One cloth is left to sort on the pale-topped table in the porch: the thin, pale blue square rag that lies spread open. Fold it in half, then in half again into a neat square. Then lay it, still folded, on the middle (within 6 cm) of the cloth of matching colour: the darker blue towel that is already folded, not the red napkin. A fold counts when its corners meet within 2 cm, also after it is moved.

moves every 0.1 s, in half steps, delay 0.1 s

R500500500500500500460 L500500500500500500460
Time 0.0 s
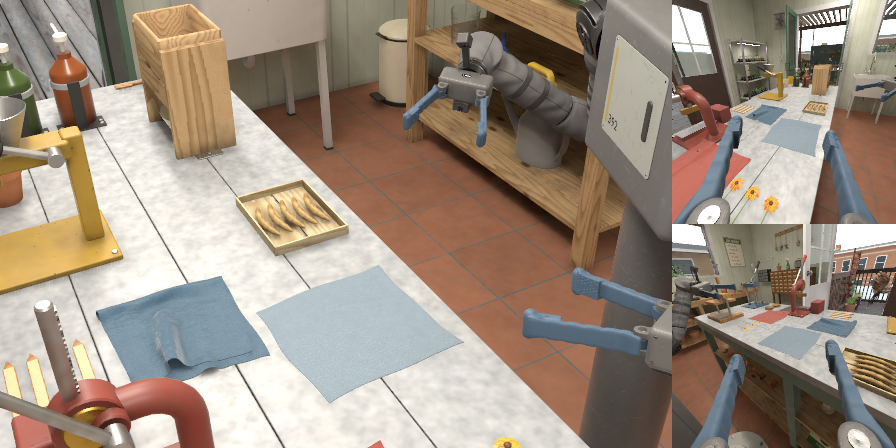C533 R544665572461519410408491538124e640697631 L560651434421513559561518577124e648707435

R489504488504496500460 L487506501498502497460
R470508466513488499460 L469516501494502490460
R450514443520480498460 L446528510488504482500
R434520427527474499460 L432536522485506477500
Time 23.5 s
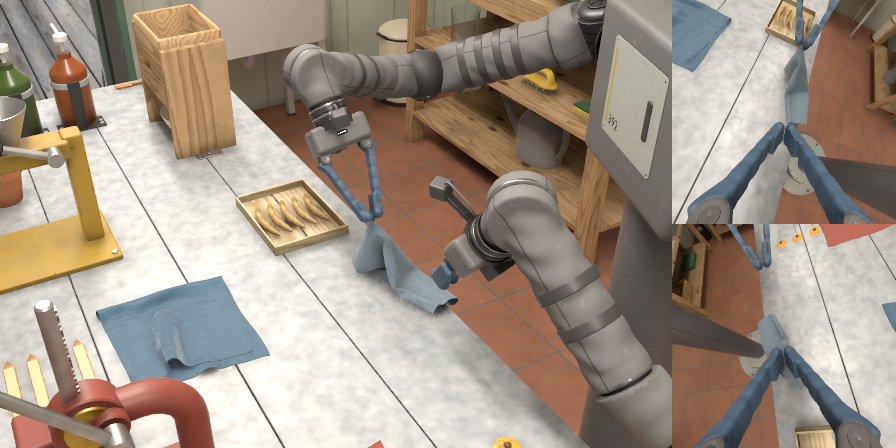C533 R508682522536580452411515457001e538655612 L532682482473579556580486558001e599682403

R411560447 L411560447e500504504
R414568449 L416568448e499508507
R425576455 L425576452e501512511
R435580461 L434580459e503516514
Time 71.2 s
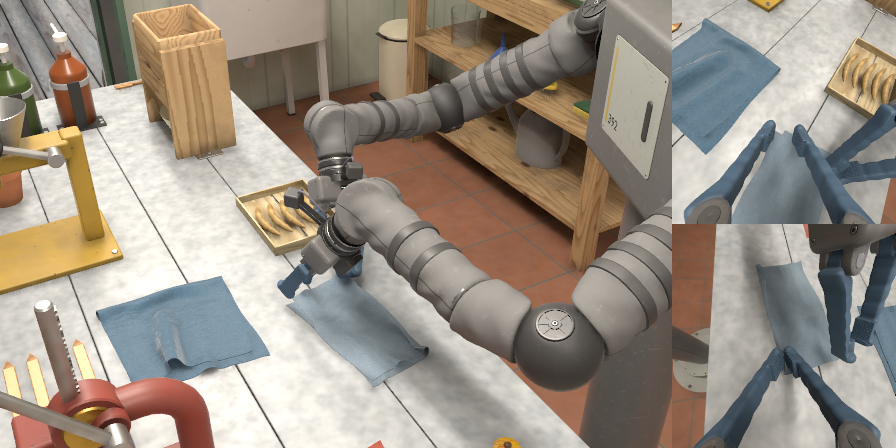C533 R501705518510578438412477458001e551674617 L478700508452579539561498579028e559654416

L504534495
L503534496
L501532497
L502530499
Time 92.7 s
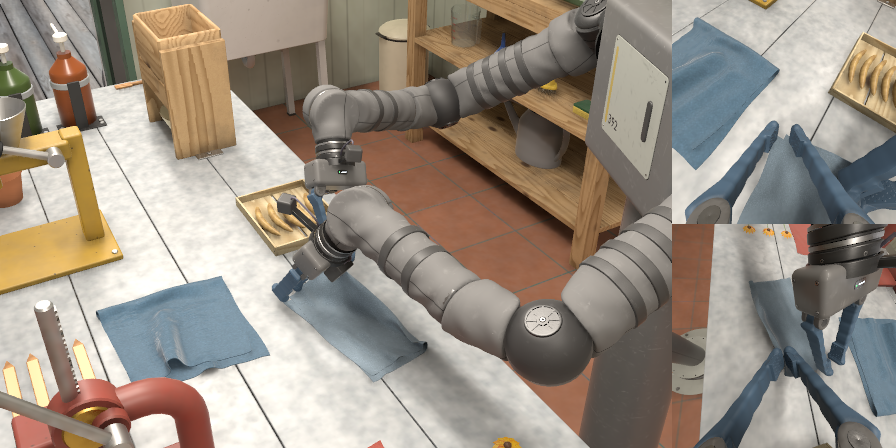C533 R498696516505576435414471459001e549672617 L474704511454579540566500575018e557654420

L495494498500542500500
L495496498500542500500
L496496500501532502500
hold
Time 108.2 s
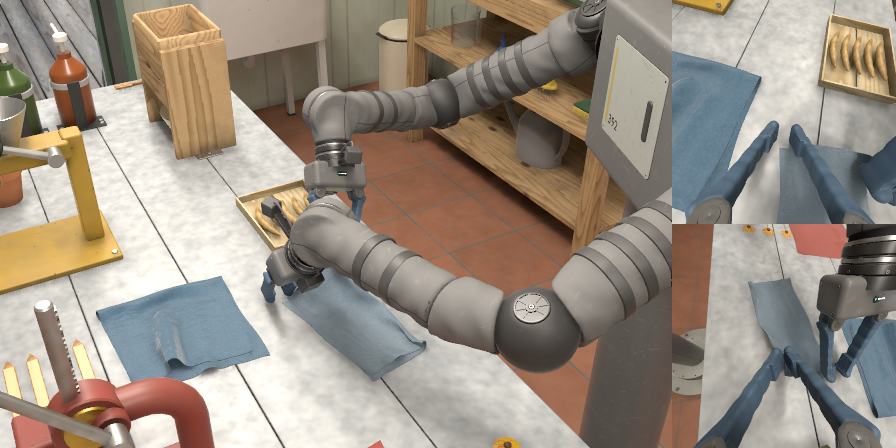C533 R498697516505576435414471459001e549672617 L470707513465579551584502554018e555654424

L500504500
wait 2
L496504497
R497502499 L493504495
R496502497 L490504494
R495502496 L489504492
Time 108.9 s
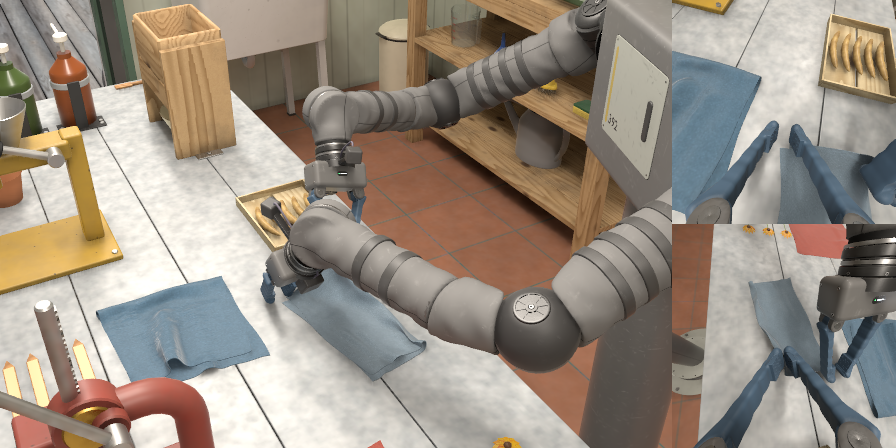C533 R498697516505576435414471459001e549672617 L469707513465579551584502554018e555654424

hold
hold
hold
hold
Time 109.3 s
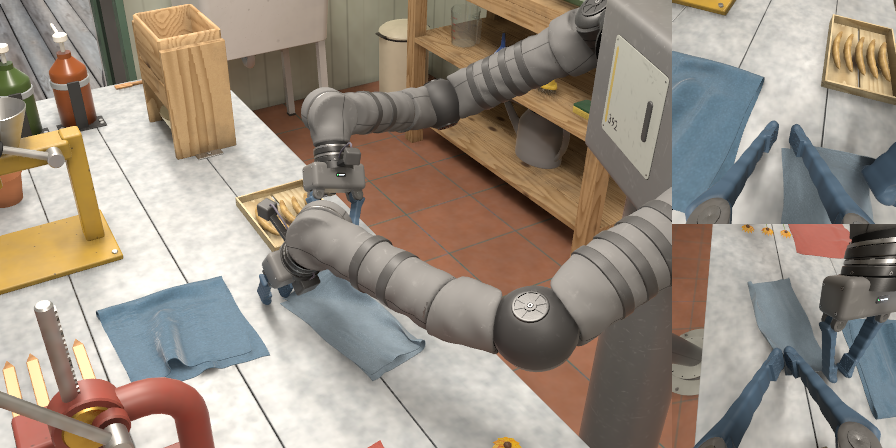C533 R497697515505576435414471459001e549672616 L468707512465579551584502554018e554654425

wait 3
R496494497
R493488495
R491482491
R490478490e489492484
R487476489
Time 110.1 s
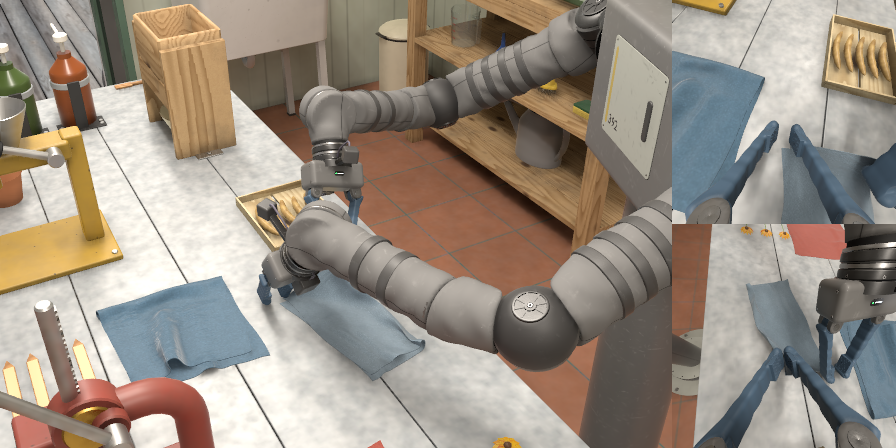C533 R496695514505576435414471459001e547670615 L468707512465579551584502554018e554654425

R486476487
R487478489
R490482490
R492488493
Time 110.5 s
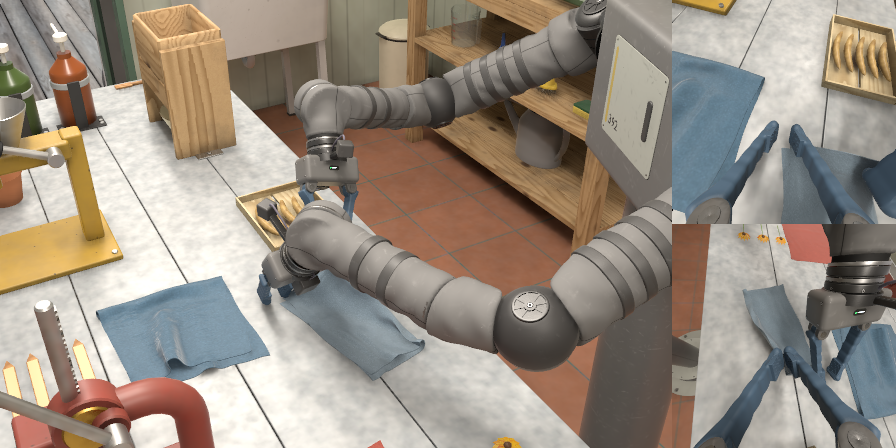C533 R494692512505576435414471459001e545669612 L468707512465579551584502554018e554654425

hold
hold
hold
R496498497 L497504495
R495498496 L492502490
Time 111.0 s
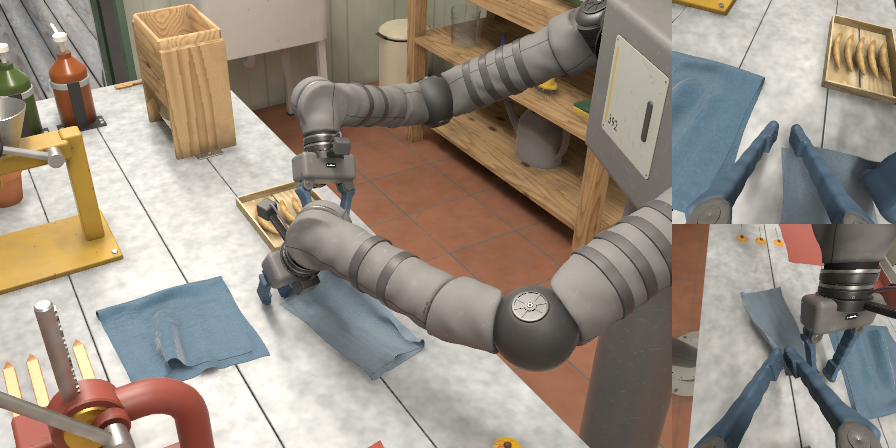C533 R493691512505576435414471459001e544668612 L468707512465579551584502554018e554654425

R493500492 L490502487
R493500492 L489502488
R494500494 L492502490
hold
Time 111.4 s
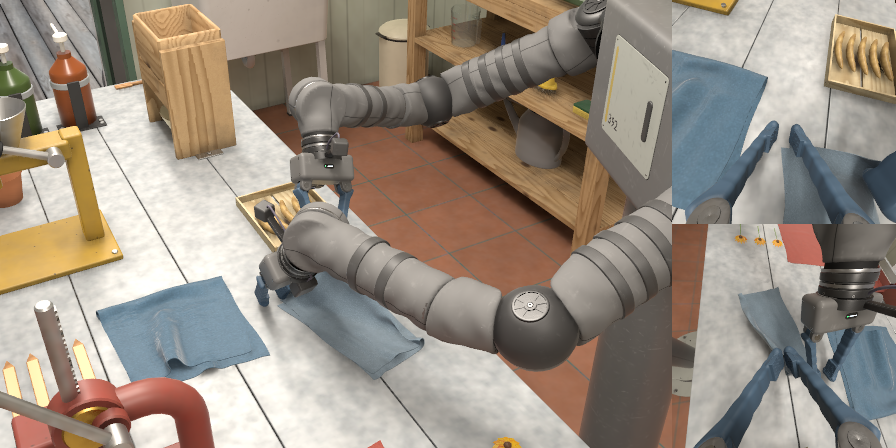C533 R492690511505576435414471459001e544668610 L467707511465579551584502554018e554653425

hold
hold
R505514509500496500500
R511528519500492500500
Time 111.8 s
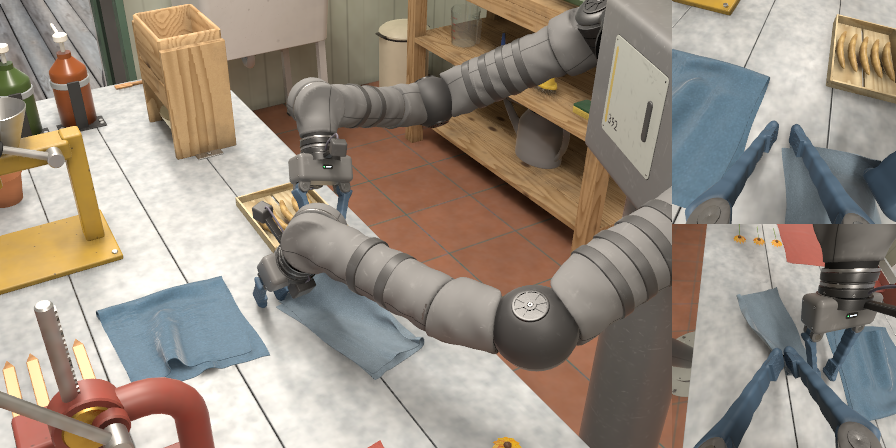C533 R492691511505576435414471459001e544668610 L467707510465579551584502554018e554653425

R516540528500490500500
R515546531500488500500
R511550533500486500500
R509552532500484500500
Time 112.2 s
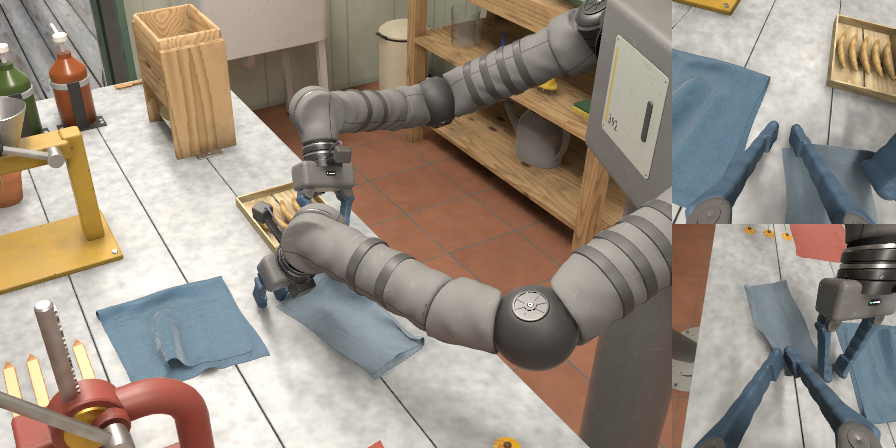C533 R495698515510576435417471453001e546669614 L467707510465579551584502554018e554653425

R506548527500488500500
R504542519
R501528513
hold
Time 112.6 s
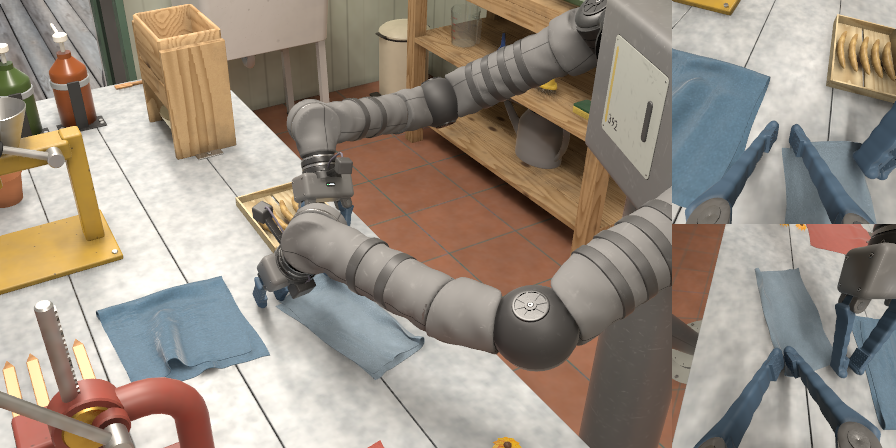C533 R495705519513576436419471449001e548671616 L467707510465579551584502554018e554653425

hold
R500502500
hold
hold
R499498498500500500533 L502476495
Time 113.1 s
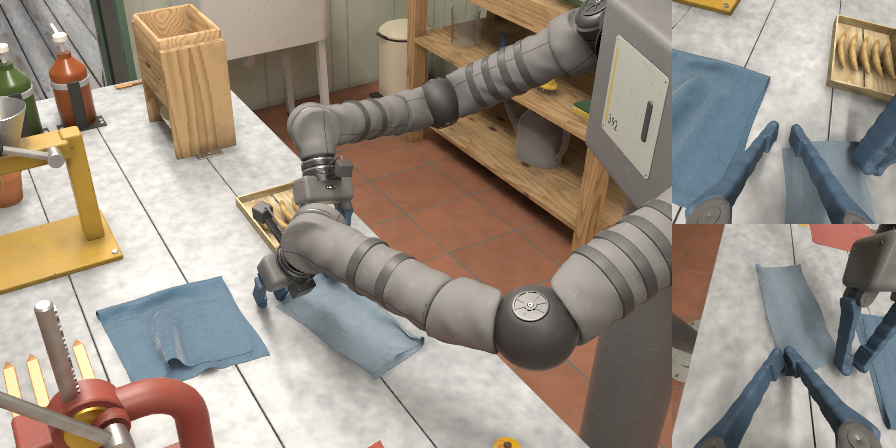C533 R495705519513576436419471449001e548671616 L467707510465579551584502554018e554653425

L506448490
R500496500 L510426481
R502490499e500502496 L516424475
R501466497501510497500 L522430465
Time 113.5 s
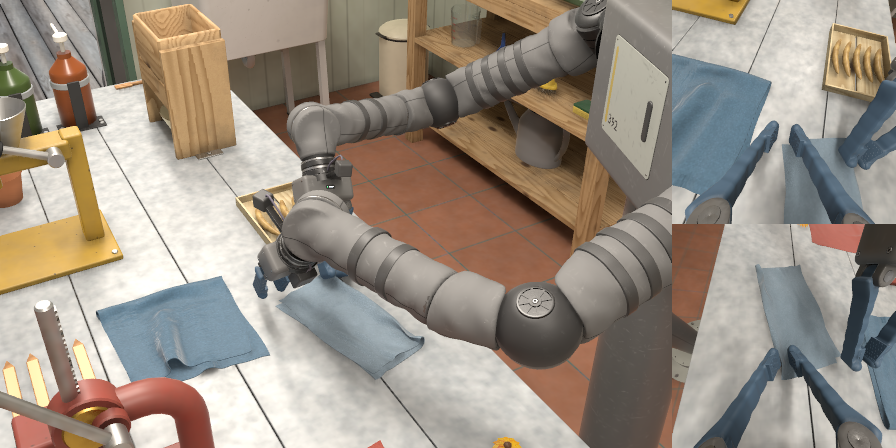C533 R495705519513576436419471449034e548671616 L468698508465579551584503554018e555649421

R502444495500520496500 L527438458500502500500
R501440490498532492500 L533442448
R504452486497538490500 L538446437
R505472481499542489500 L546448426499504498500
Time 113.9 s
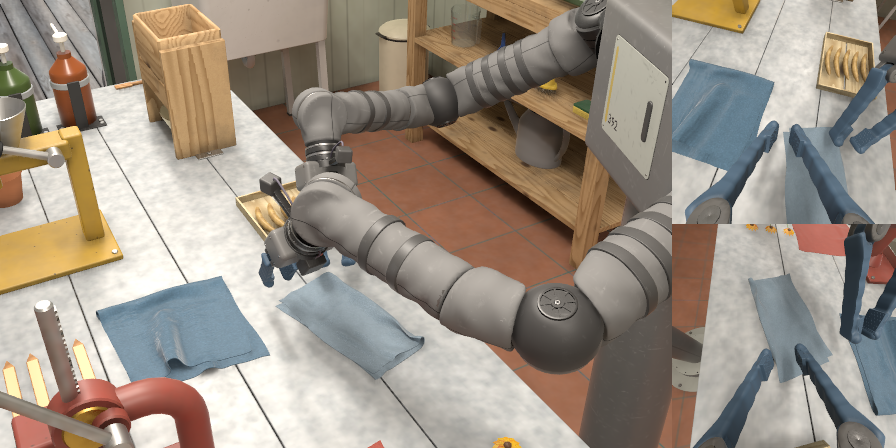C533 R496696518506575434412473461035e549671617 L473688500465578551584503554018e559644412

R508484477499544489500 L553452418
R508492473499546489500e523536487 L559456408501504497500
R509494467497546490500 L564460400501506497500
R512496464499546489500 L567462394
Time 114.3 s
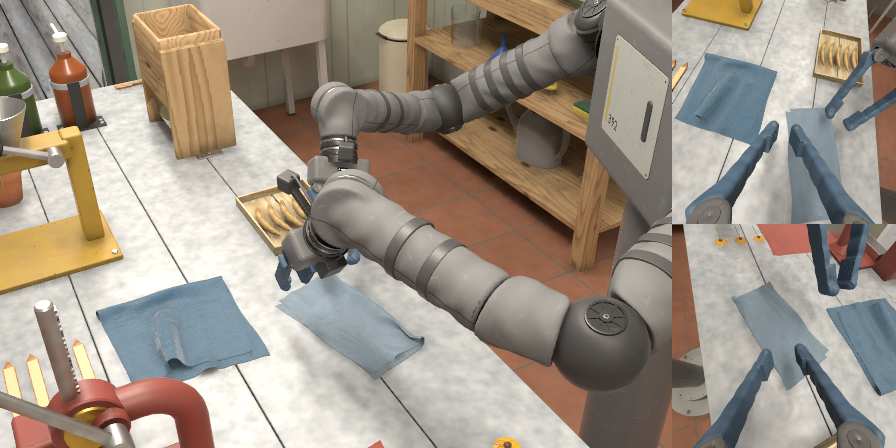C533 R497694514494575434403479485035e552676616 L482681486466579551585503552018e568640400

R514496460499546489500 L571466389502506499500
R516496455499546489500 L574470386501506497500
R518498451499546489500e504520466 L574476383501506497500
R520498445499548489500e495510466 L573478384501506497500
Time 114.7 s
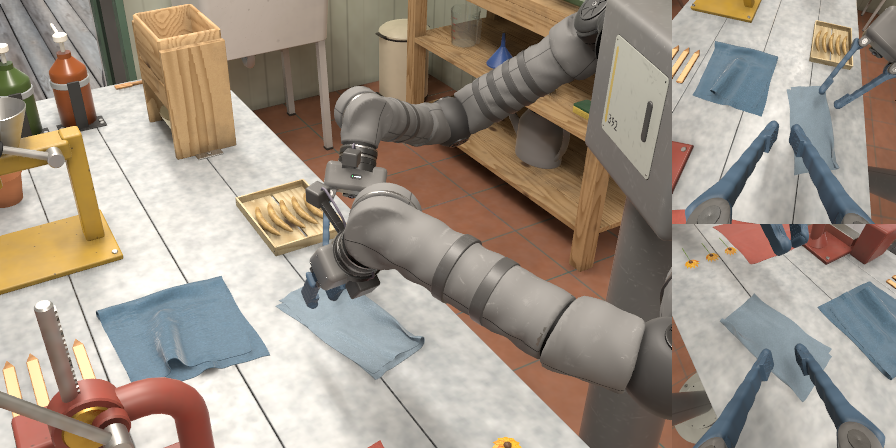C533 R499694507482575436402485510035e554681611 L493676467468579553587502550018e583636387

R522496442497548490500e488500466 L575482385501506497500
R524496436497548490500e479490462 L574484383501506497500
R527496433497548490500e462468464 L574488383501506497500
R529498429498548488500e436428472 L574492383501506497500
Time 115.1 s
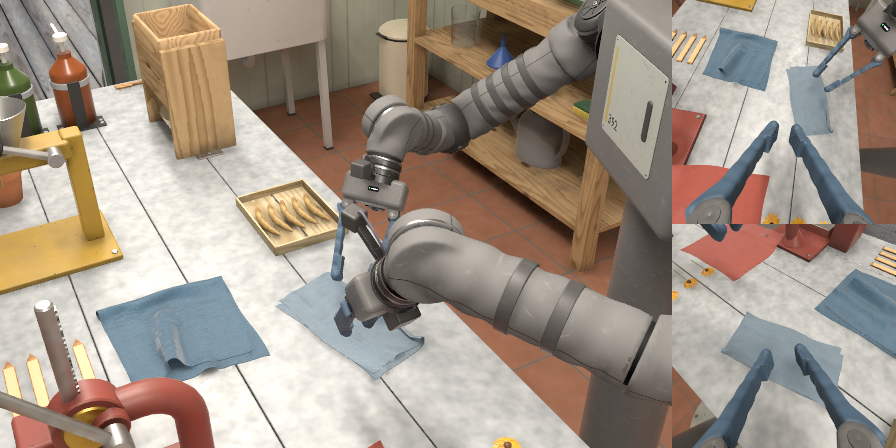C533 R503693497470576442407490536035e550679605 L505673448470579554588501547018e600632378

R532498425498546488500e413386471 L574494386502506499500
R532500425498546488500e403354458 L566496397500506500500
R532502425498548488500e410344433 L555498414
R531502428499546489500e426356413 L535500444499504498500
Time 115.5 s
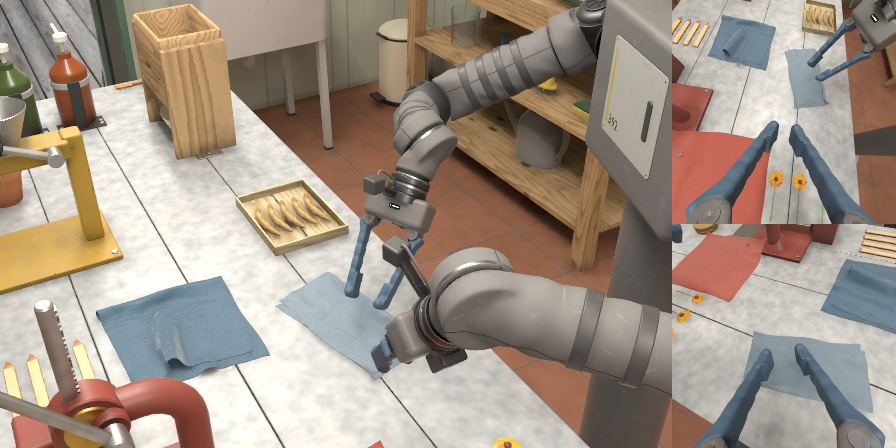C533 R508693484460577450419496559035e536659598 L516672431472578555590501545018e615628374

R527504434499540489500e449382405
R519502455499528494500e472424429 L506500490
Re487460459
hold
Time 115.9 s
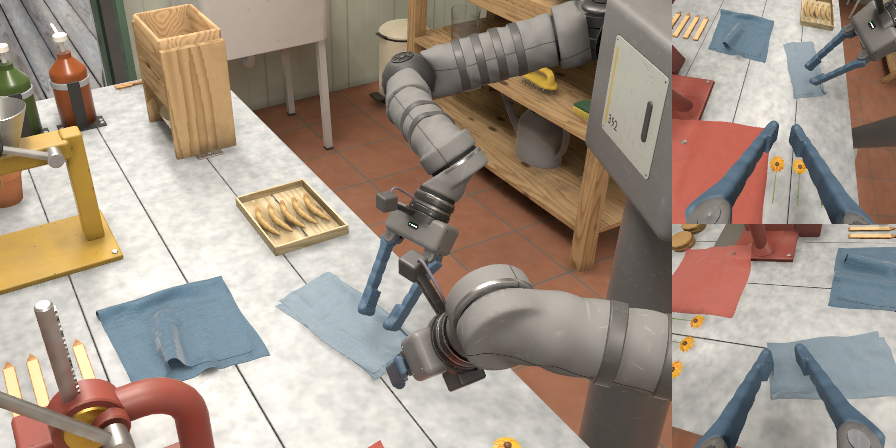C533 R512693476455579458431499573035e530644586 L518672427473579555590500543018e617627374

hold
hold
hold
R500526500e500504500
R500552500e502504499
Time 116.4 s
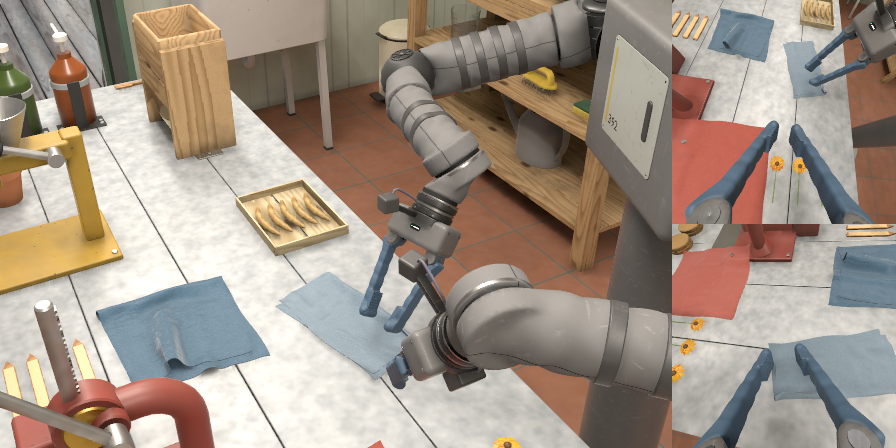C533 R512694475455579458432500573035e529644585 L518672427473579555590500544018e617627374

R500570500e501502497
R500570500e500498496
R500558500e500496496
R498542501e500496496
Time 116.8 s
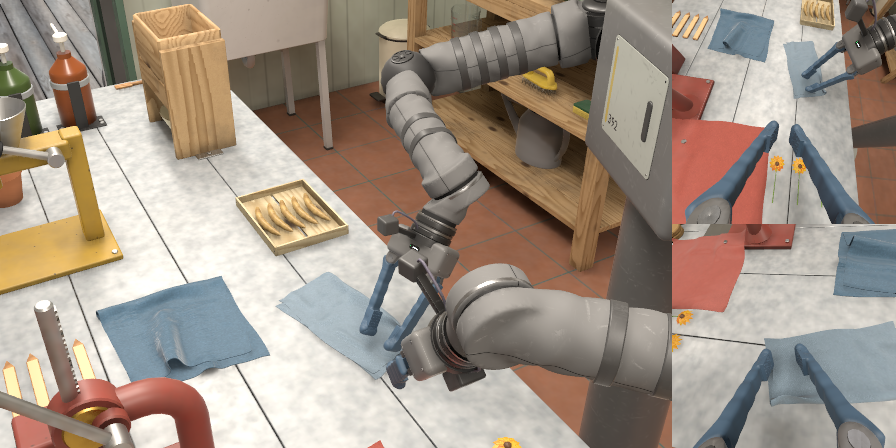C533 R511705475455579458432500573035e529644585 L518672427473579555590500544018e617627374

R500524500
R500512500
hold
hold
R500508500502500499490
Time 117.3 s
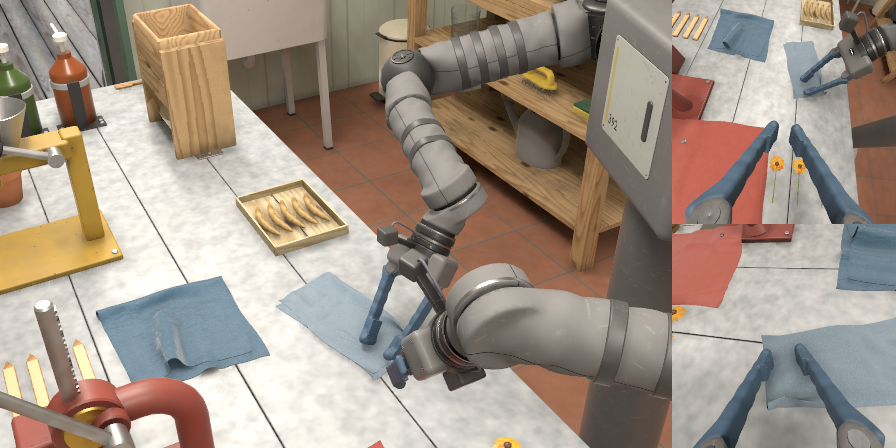C533 R511707475455578457432500573034e529643585 L518672427473579555590500544018e617627374

R500508500502500499490
R500508500502500499490
hold
R500508500500502500490
R499506503500502500490
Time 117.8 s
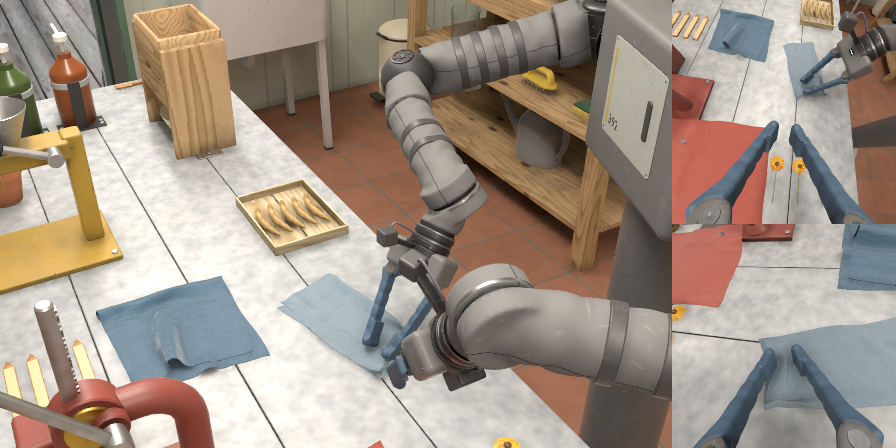C533 R511707475455579457432500573024e529643585 L518672427473579555590500544018e617627374

R499506503500502500490
R499506503502500499490
R498506501502500499493
R498506501502500499493
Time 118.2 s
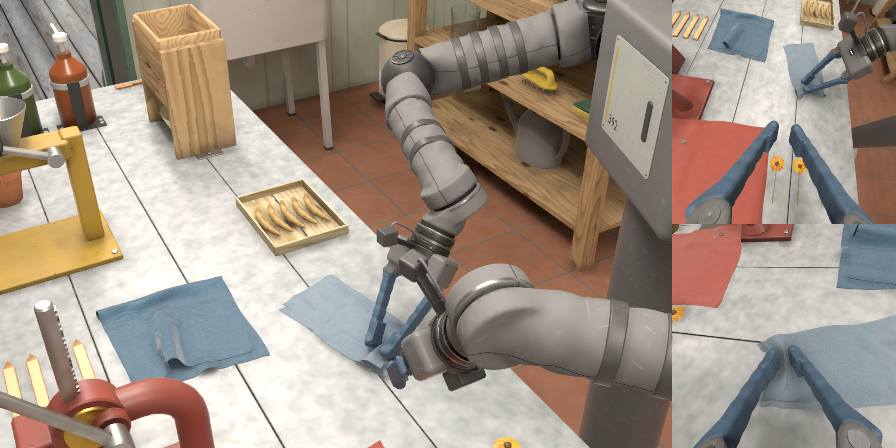C533 R511708475455579458432500573006e529644585 L518672427473579555590500544018e617627374

R500504500500500500495
hold
hold
hold
hold
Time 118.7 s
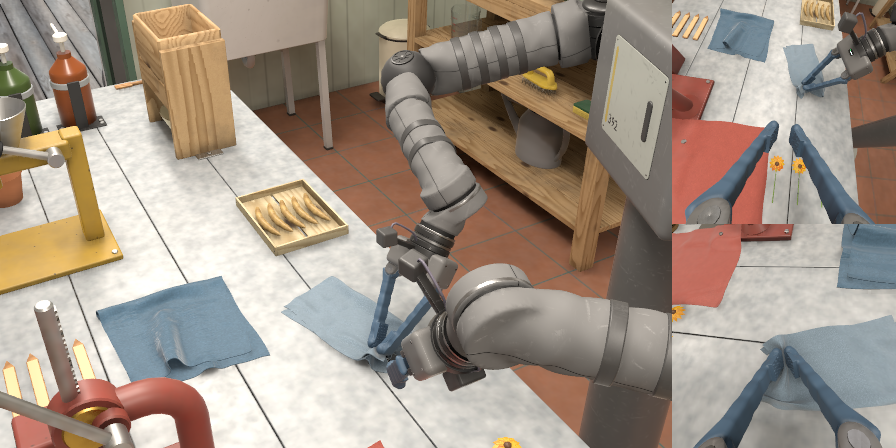C533 R511708475455579457432501573002e529644585 L518672427473579555590500544018e617627374

hold
R497480504
R495454507
R483422519
R472404532
R454406553
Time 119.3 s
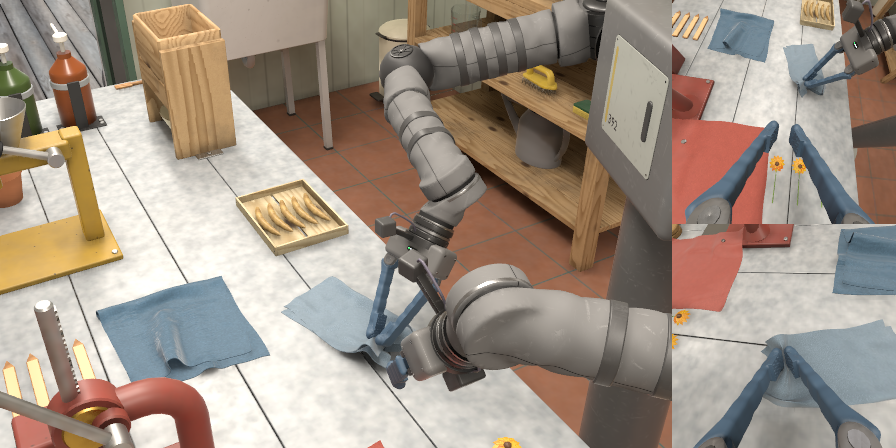C533 R510700477455579458432501573002e528638588 L518672427473579555590500544018e617627374

R442420569
R433464581
R429506583
R435552577
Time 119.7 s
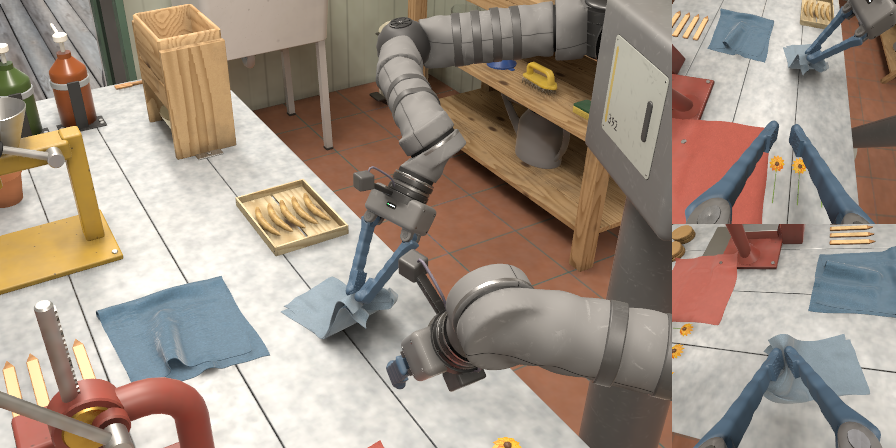C533 R501689488455579458432501573002e529633600 L518672427473579555590500544018e617627374

R443576566e518540557
R457582549
R473572533501500502500
R486550519
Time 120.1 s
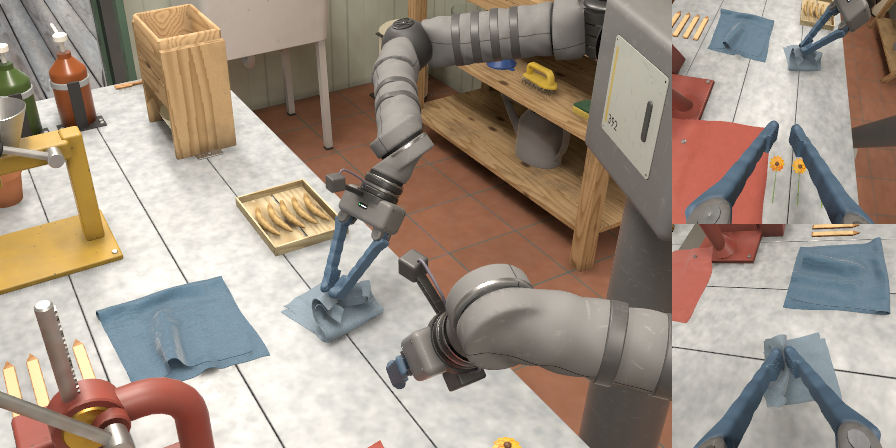C533 R492700498455579458432501573002e532639608 L518672427473579555590500544018e617627374

hold
hold
hold
hold
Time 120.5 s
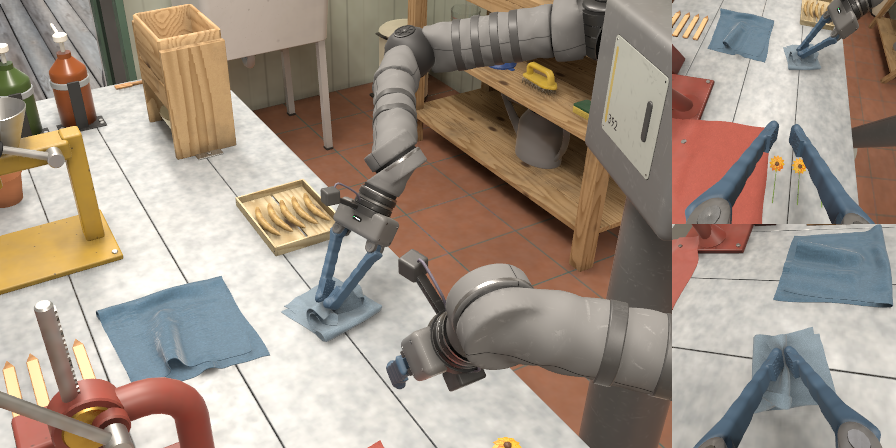C533 R491705499455579458432500573002e532641609 L518672427473579555590500544018e617627374

R500500500500500500516
R500498500
R500496500
R500492500
R500480500
R500466500
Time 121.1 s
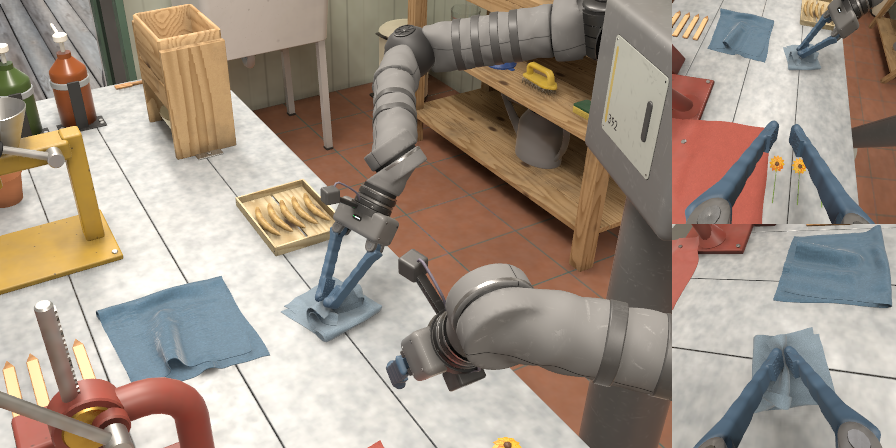C533 R491704500455579458432500573007e532640609 L518672427473579555590500544018e617627374

R501458497
R506460494
R515466485
R521476479
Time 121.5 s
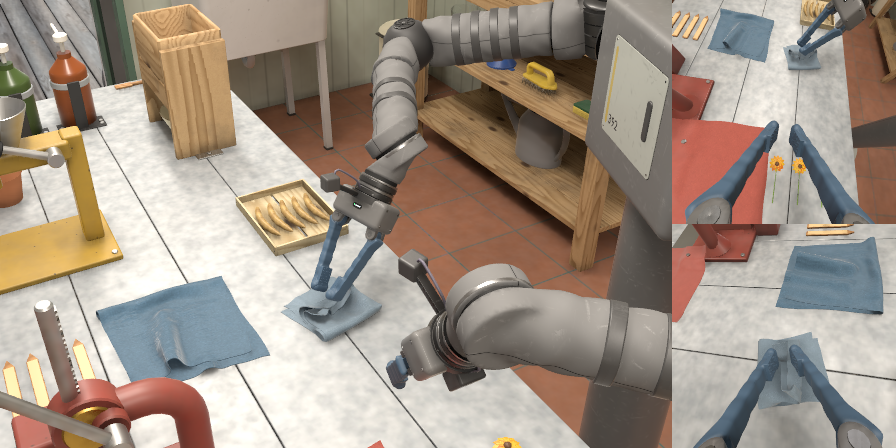C533 R492697499455579458432500573018e531637609 L518672427473579555590500544018e617627374

R517486481
hold
hold
hold
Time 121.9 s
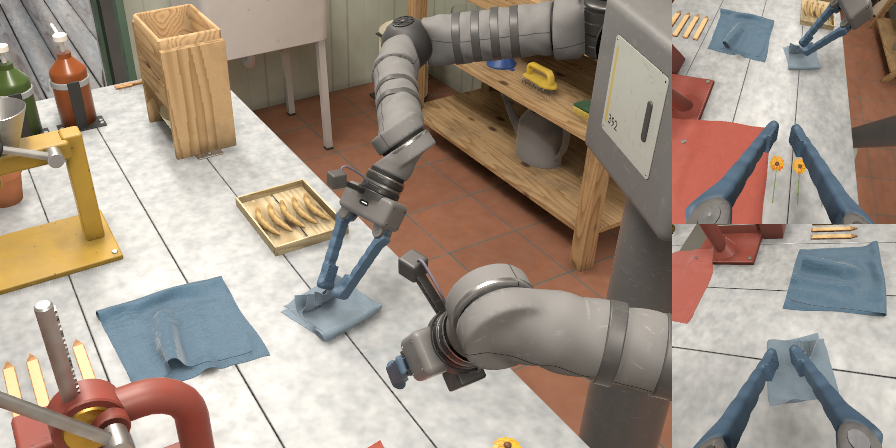C533 R494695496455579458432500573018e531636607 L518672427473579555590500544018e617627374

hold
hold
hold
R498500505500484500540
R497502511500468500540
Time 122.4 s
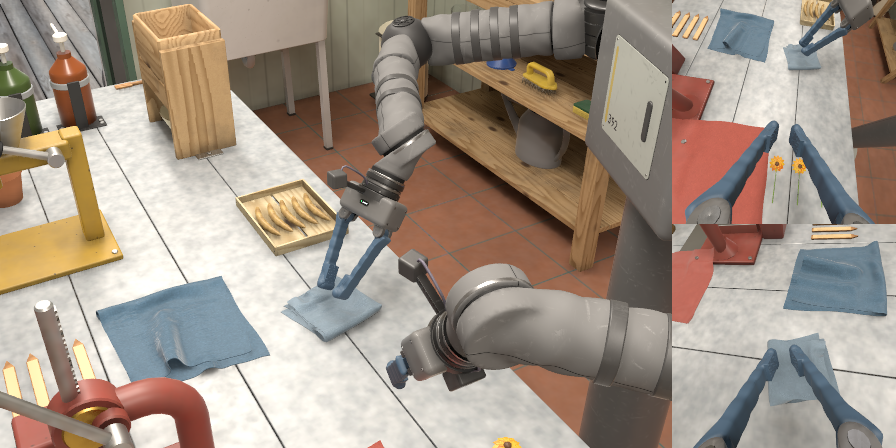C533 R494695496456579457430500572018e531636607 L518672427473579555590500544018e617627374

R494502517500456500540
R492500518500452500540
R492498518501450502540
R492498518501450502521
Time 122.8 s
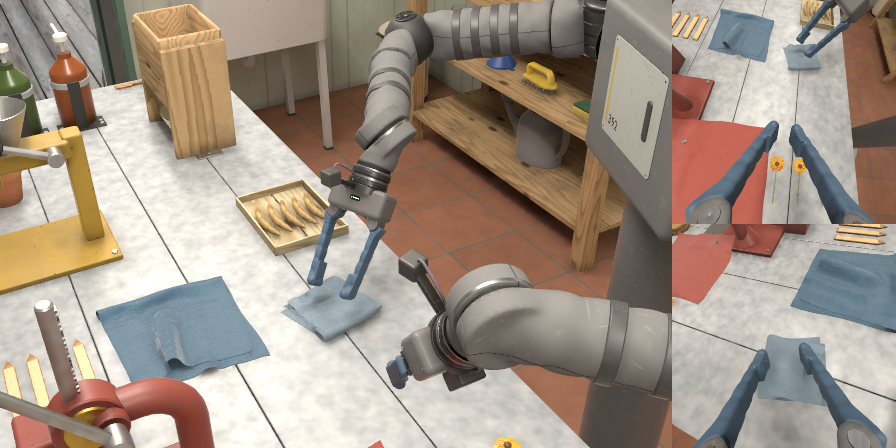C533 R493696499468579448415499552058e533635614 L518672427473579555590500544018e617627374

R494500517501450502500
R494502517500450500500
R494502517500448500500
R494500517500448500500
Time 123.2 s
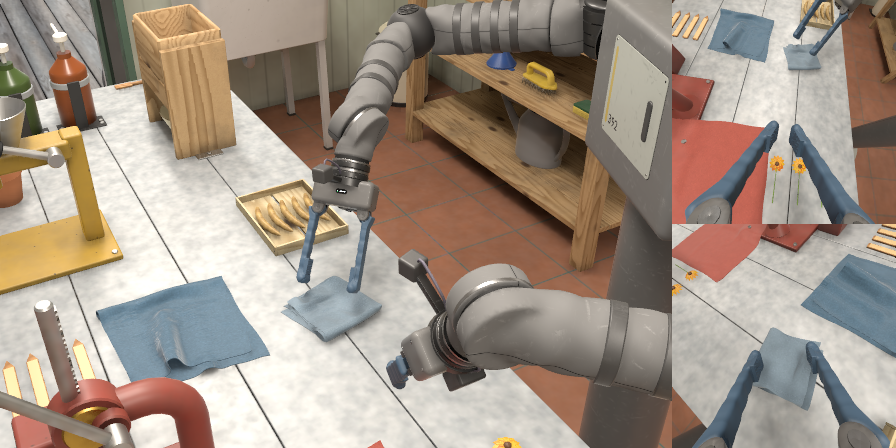C533 R492696502483579442404499526068e534634617 L518672427473579555590500544018e617627374

R494500517500448500500
R495502516501448502500
R494502515501448502500
R494504515501448502500
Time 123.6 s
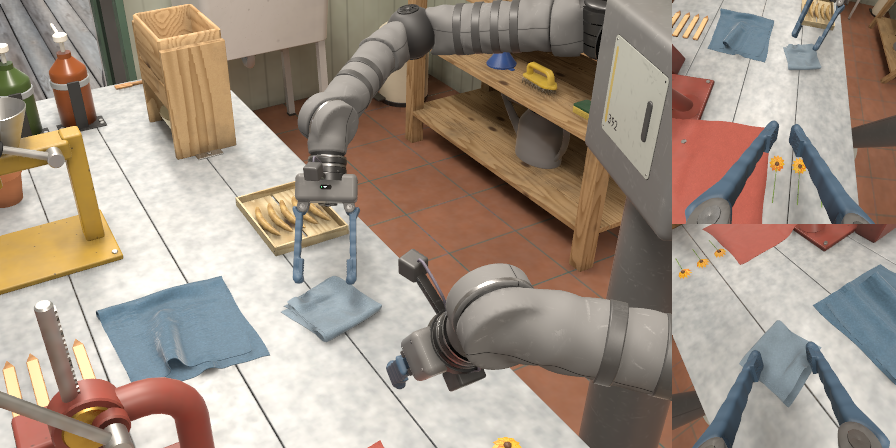C533 R491696505500580440400498498068e533634616 L518672427473579555590500544018e617627374

R494504515500448500500
R494504515500448500500
R494504515501450502500
R494504515501450502500
